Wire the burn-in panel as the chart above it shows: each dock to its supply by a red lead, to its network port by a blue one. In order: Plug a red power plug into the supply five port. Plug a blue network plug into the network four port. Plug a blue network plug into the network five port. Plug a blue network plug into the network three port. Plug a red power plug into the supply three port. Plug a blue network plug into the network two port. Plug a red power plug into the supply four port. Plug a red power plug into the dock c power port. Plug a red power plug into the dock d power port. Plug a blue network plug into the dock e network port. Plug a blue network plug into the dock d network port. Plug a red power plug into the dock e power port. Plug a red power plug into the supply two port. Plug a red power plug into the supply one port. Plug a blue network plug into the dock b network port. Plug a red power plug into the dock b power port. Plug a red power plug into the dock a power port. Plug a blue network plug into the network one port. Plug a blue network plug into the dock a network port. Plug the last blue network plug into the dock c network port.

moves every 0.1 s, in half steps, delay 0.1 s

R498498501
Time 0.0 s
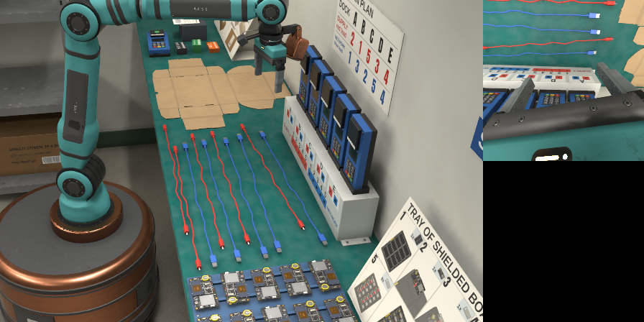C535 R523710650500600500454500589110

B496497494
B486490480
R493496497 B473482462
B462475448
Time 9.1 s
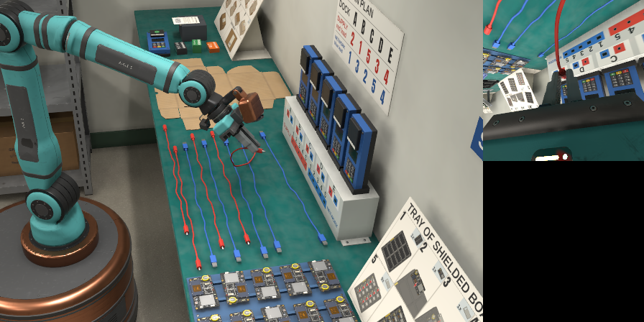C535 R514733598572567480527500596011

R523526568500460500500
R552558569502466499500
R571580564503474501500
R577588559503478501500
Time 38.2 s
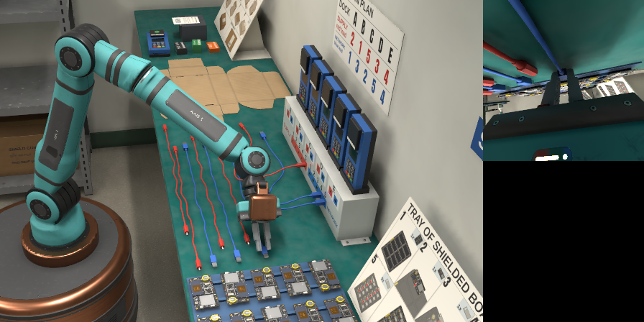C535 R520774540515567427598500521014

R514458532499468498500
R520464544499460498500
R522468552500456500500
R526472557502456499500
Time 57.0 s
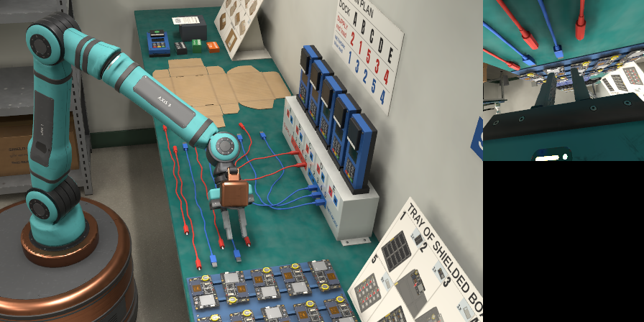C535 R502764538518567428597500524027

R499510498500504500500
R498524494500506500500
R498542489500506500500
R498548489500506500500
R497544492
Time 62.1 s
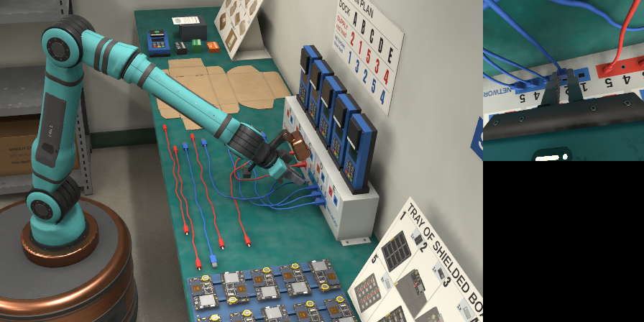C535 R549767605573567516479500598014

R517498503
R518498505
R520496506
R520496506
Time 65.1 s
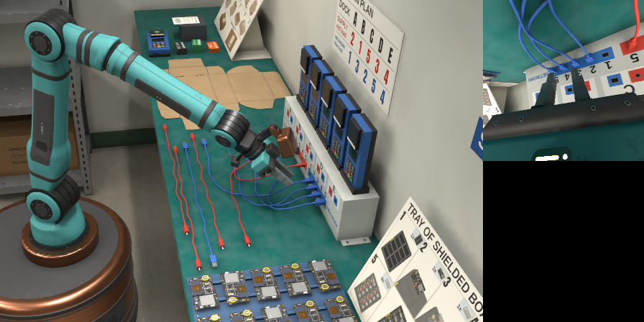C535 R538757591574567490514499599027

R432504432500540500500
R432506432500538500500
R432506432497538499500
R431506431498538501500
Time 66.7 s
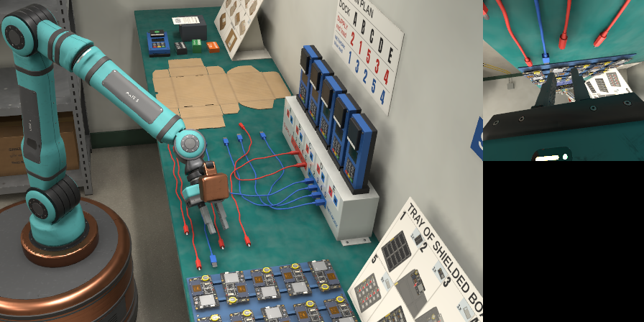C535 R489762541534567434589499545027

R443506446499532503500
R458504461498524501500
R473502477498514501500
hold
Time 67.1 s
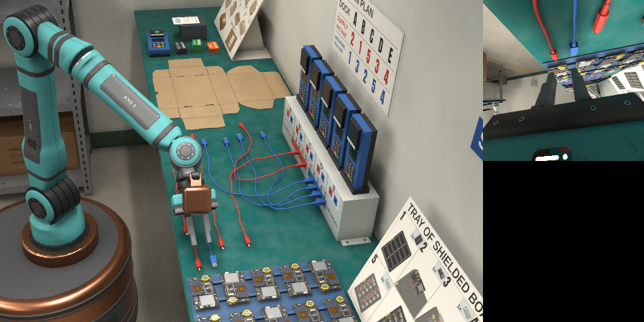C535 R479764531520567428596500527027

hold
hold
R499510498500504500500
R499522491
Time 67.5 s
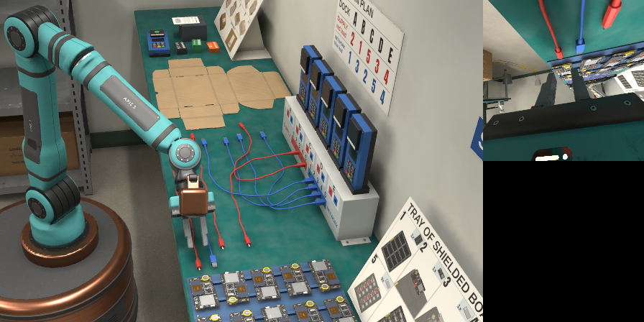C535 R477764530518567428597500524027

R501538487500506500500
R500546486500506500500
R499546491
R498536494
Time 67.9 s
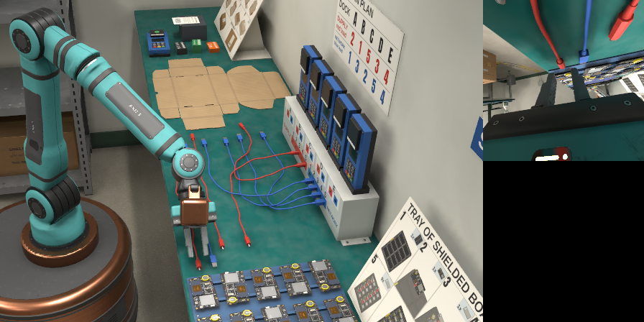C535 R478771527515567427598500520027

R497518499
hold
hold
hold
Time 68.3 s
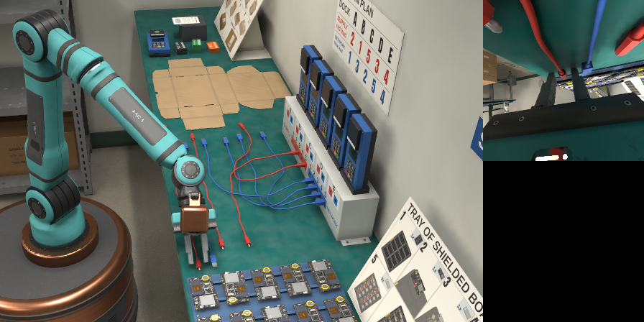C535 R478775527515567427598500520027

R498498501500500500473
hold
hold
hold
hold
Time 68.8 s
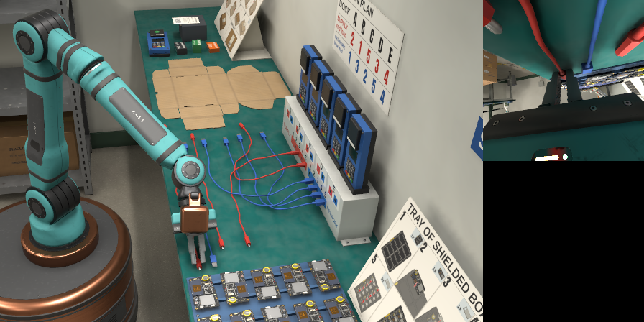C535 R478775527515567427598500520012

hold
R499480503500496500500
R504462509500490500500
R518448534499480498500
R532446560499468498500
R545450583499460498500
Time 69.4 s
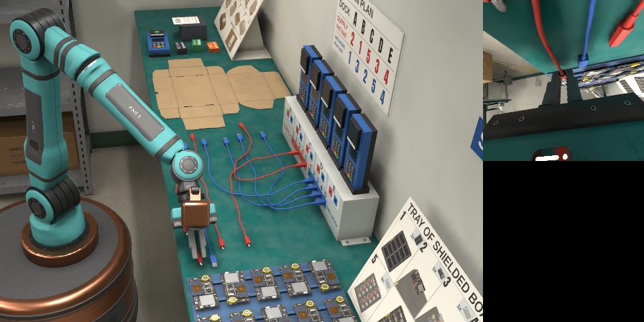C535 R479771529519567428597501526012

R552456593502458499500
R556464600502456499500
R558474606502456499500
R560484609502454499500
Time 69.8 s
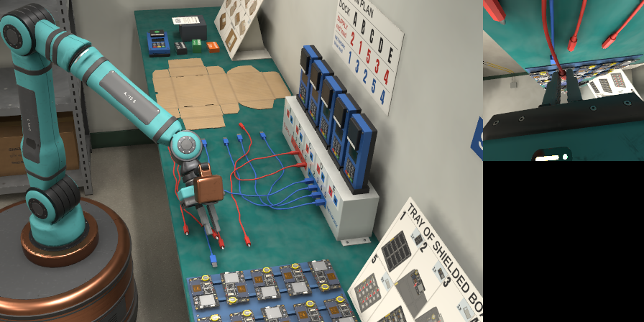C535 R488763545536567435587500549012

R561492611502454499500
R561496611502454499500
R559498612502456499500
R560498614502456499500
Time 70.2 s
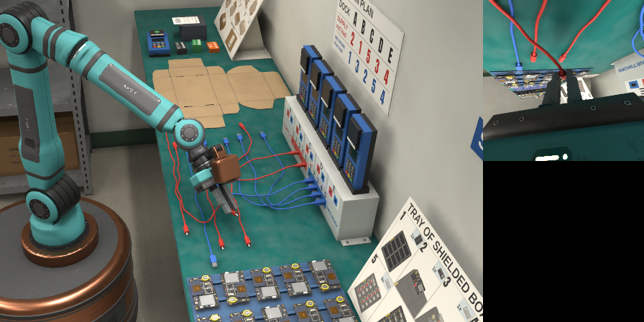C535 R500761564553567448570501571012

R560498614502456499500
R562498612501454497500
R560498614501454497500
R559498612500454500500
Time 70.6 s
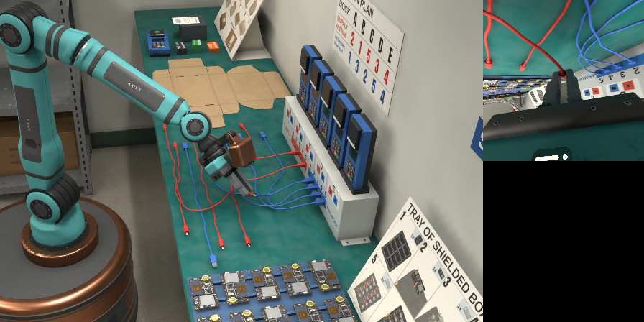C535 R511761585565567464548500588012

R560498614500456500500
R560498614502454499500
R561498615502454499500
R561500615502454499500
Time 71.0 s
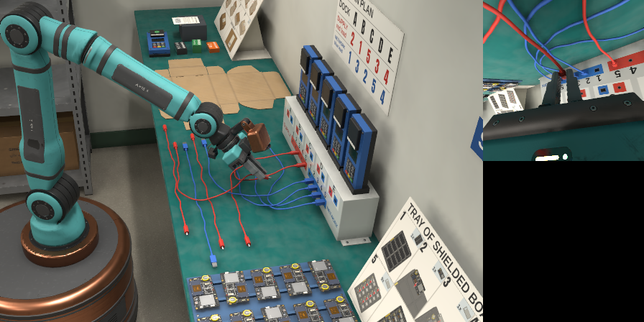C535 R522761605572567483522501598012

R563502617502456499500
R563508607502458499500
R560516595502462499500
R552524564502468499500
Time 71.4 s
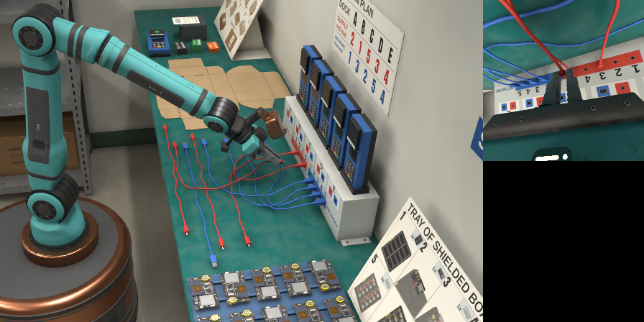C535 R534762625574567503495501600012

R539526537502478499500
R522518515502488499500
hold
hold
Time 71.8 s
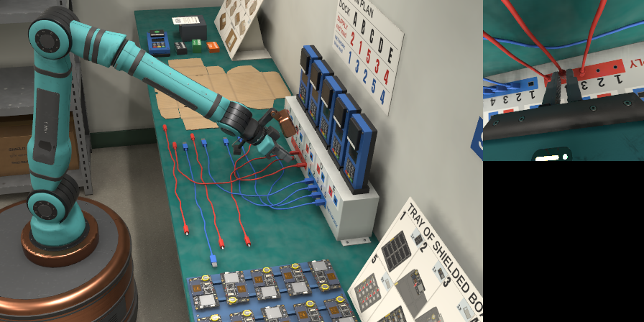C535 R542766634573566515480500598012

hold
hold
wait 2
R504498499
R510498501
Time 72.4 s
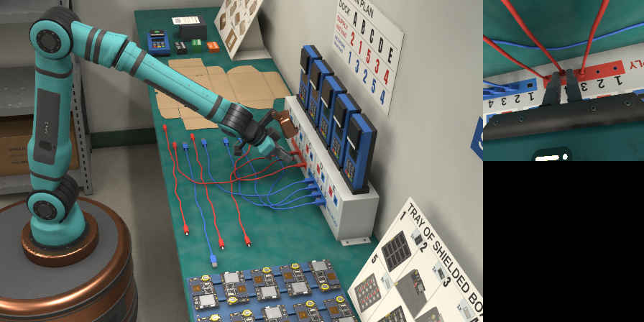C535 R542766634573566516479500598012

R517500503
R518498505
R520496506
R520496506
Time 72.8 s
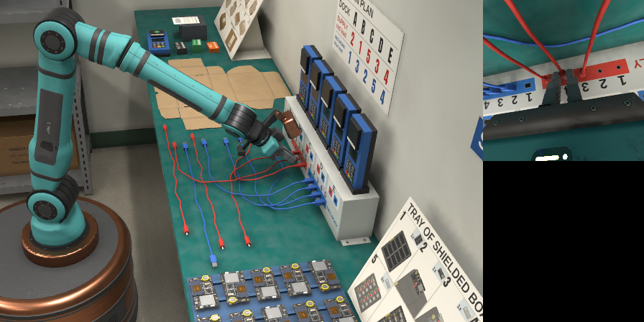C535 R545767634573566516479500598012

R520498506
R520498506
R518498505
R515498505501500497500
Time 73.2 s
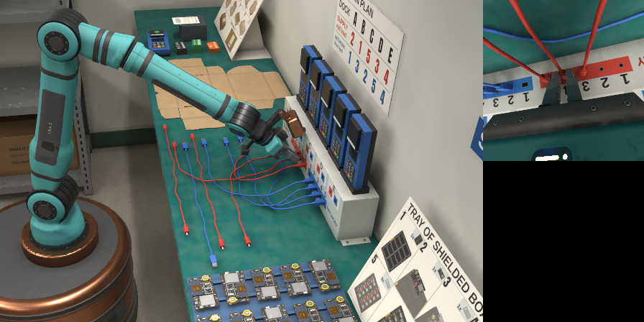C535 R548767635572567516479500598012

hold
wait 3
R504498502
R501498502
R498498501
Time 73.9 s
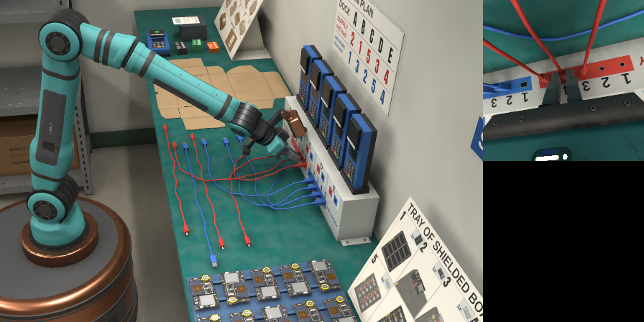C535 R548767635572567516479500598012

R496498501
hold
hold
R496496501500500500510
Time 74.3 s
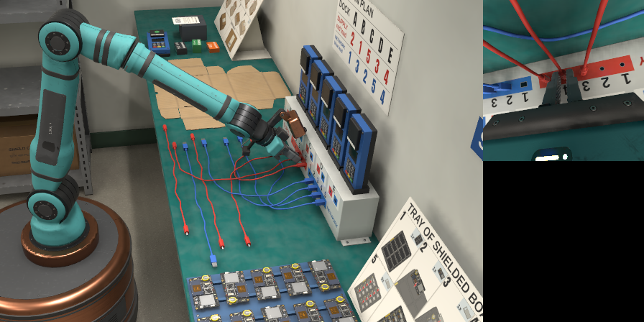C535 R548767635573566516479500598012

hold
hold
hold
R496496501
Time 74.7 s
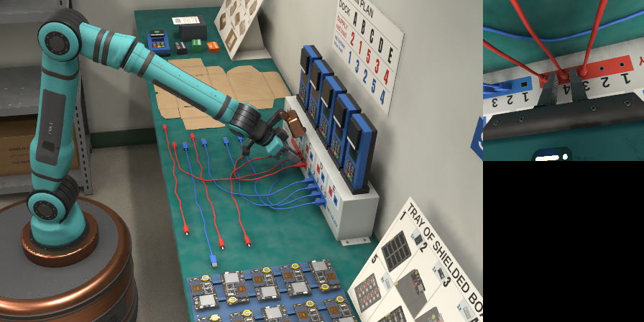C535 R548767635573566516479500598022

R490484499
R483470499500496500505
R474460508500486500500
R467462519500474500500
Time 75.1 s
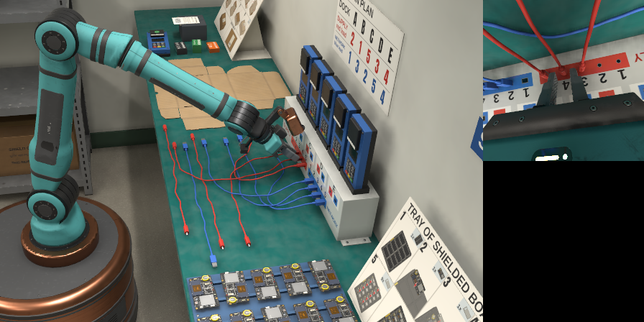C535 R546763635573566517477500597027

R465472530500464500500
R465480535500460500500
R465484538500456500500
R466486539500456500500
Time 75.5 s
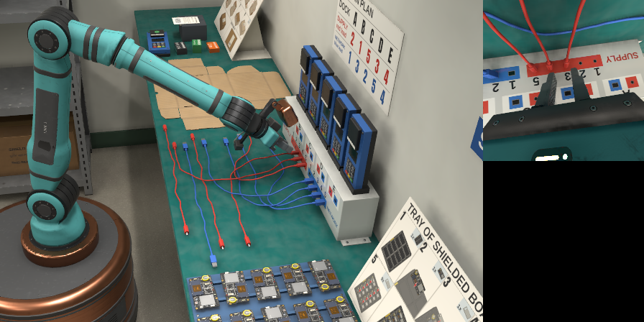C535 R540759640568566532457500590027

R466486539500456500500
R468488538500456500500
R468492538501456502500
R467496541501458502500
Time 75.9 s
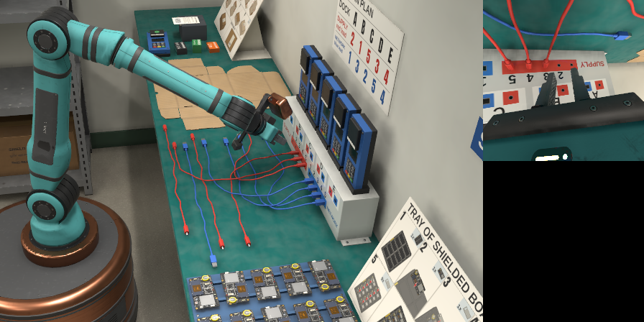C535 R534757647556566549434501575027

R469498544501460502500
R470500546500462500500
R471502548500462500500
R471506548500462500500
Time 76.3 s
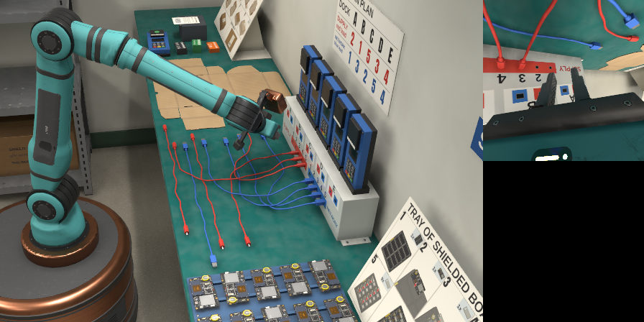C535 R529757654542567561417501556027

R473506546501464502500
R473506546501464502500
R473506546501464502500
R473506546500464500500
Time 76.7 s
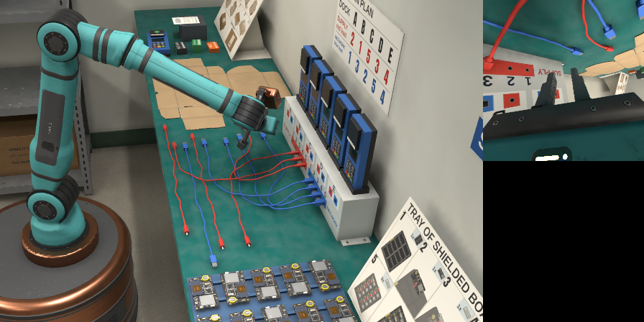C535 R524758663527567569407500536027

R472506545500464500500
R472506545500464500500
R472504545501464502500
R473504546501464502500
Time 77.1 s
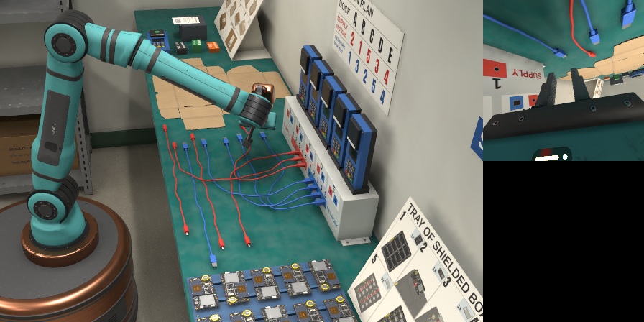C535 R520760671511567574401500514027

R472504545500464500500
R472506545500464500500
R472506545500464500500
R474506544501464502500
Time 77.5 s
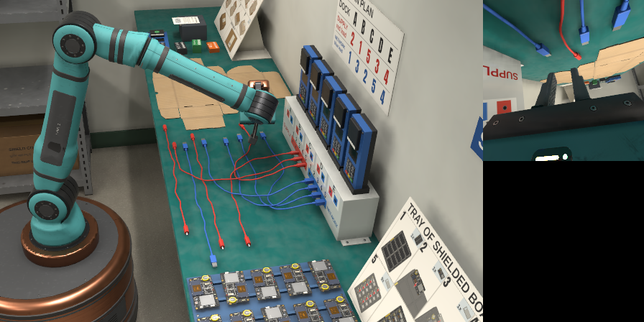C535 R515761679494567574400500491027

R473504546501464502500
R474504544500464500500
R472504545500466500500
R474504541500466500500
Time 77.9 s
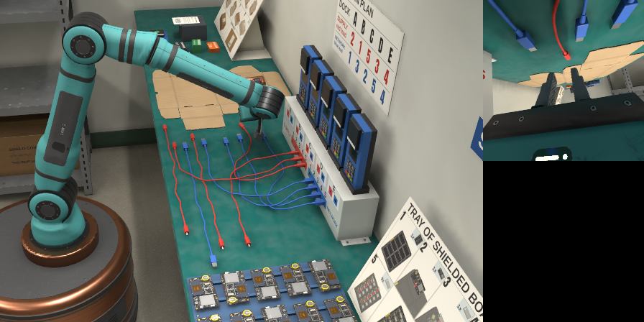C535 R510763687477567571405500469027

R477504534501472502500
R483504525500480500500
R490500514500488500500
hold
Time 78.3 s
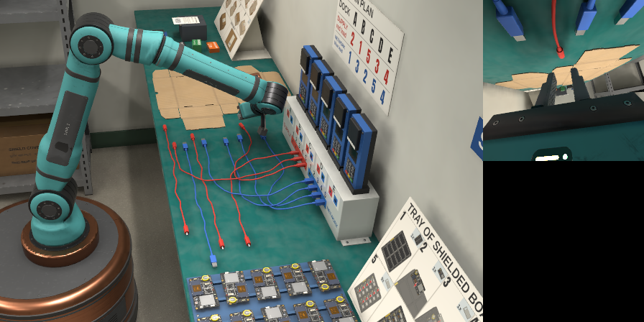C535 R507764693466567566411500454027

hold
hold
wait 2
R495510503500504500500
R493524507500508500500
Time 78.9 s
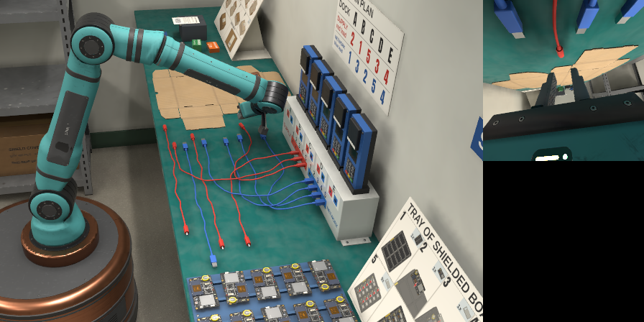C535 R507764693465567565412500453027

R491540508500510500500
R492546510500510500500
R493544507
R494536506
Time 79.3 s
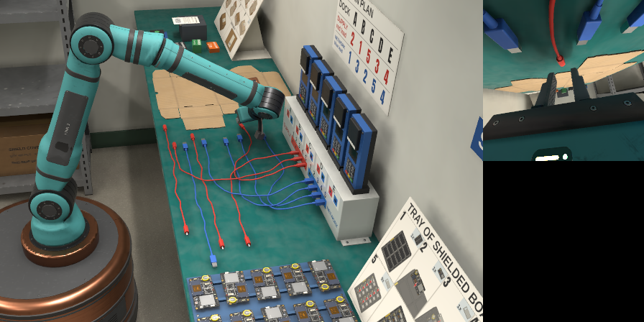C535 R506770695468567567410500457027

R497520502
hold
hold
R498498501500500500474
